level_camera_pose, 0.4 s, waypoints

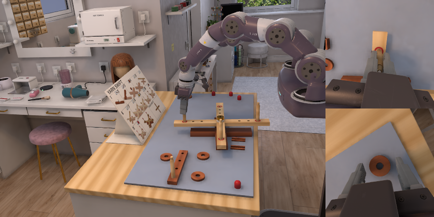R 99 653 1751, -30 93 22, 58 -1 81, 66. L 49 570 1275, -13 99 3, 27 0 96, 14. Base. Camera 703, -3 40 92, 100 8 0
R525663688470593522558499581066 L512643569487599503527500596014 B500500500

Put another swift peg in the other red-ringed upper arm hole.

L512642569487599503527500596030
